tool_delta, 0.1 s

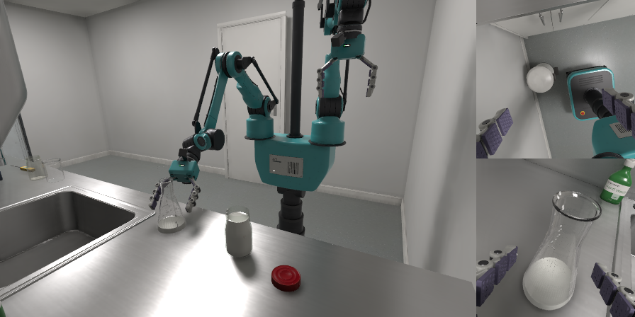R -207 328 649, -18 52 -83, -98 0 21, 101. L 307 42 748, -1 100 -3, -87 0 49, 116. Camera 387, -1 28 96, 100 4 0

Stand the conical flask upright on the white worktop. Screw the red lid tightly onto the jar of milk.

R501498449500500500515 L551507536500506495500
